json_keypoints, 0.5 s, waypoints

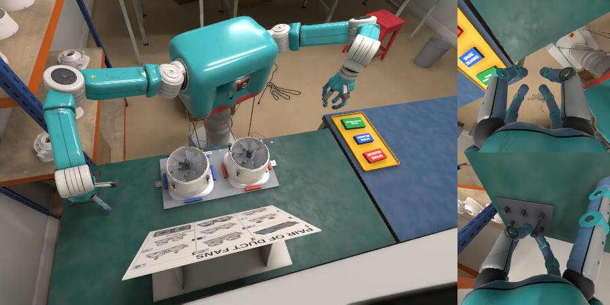R 250 -685 57, -43 -19 -89, 41 -91 0, 8, tips 0 -10 124, 97 0 108, 0 12 125, -96 0 109. L 452 196 180, 0 -1 -100, -6 -100 1, 31, tips 0 22 123, 22 0 123, 0 -22 123, -22 0 123. Base. Camera 724 -495 764, -41 35 -84, 56 83 6
{"right": {"points": [300.6, -662.2, 163.4, 243.8, -671.9, 57.2, 255.4, -697.9, 57.2], "thumb": [0.0, -10.0, 124.3], "index": [96.7, 0.0, 108.2], "middle": [0.0, 11.8, 124.9], "ring": [-96.0, 0.0, 108.7]}, "left": {"points": [452.0, 196.8, 299.9, 450.7, 170.4, 180.1, 453.9, 221.2, 179.7], "thumb": [0.0, 22.5, 123.0], "index": [21.9, 0.0, 122.7], "middle": [0.0, -21.8, 123.2], "ring": [-21.9, 0.0, 122.9]}, "base": [0.0, 0.0, 0.000]}

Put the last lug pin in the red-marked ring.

{"right": {"points": [301.4, -662.4, 172.6, 246.3, -676.0, 66.4, 254.5, -694.3, 66.4], "thumb": [0.0, 0.5, 117.2], "index": [87.2, 0.0, 115.9], "middle": [0.0, -5.2, 113.9], "ring": [-87.1, 0.0, 115.8]}, "left": {"points": [452.3, 196.7, 299.7, 450.9, 170.2, 180.0, 454.1, 221.2, 179.5], "thumb": [0.0, 22.7, 122.2], "index": [22.7, 0.0, 122.5], "middle": [0.0, -21.9, 122.6], "ring": [-22.0, 0.0, 122.6]}}
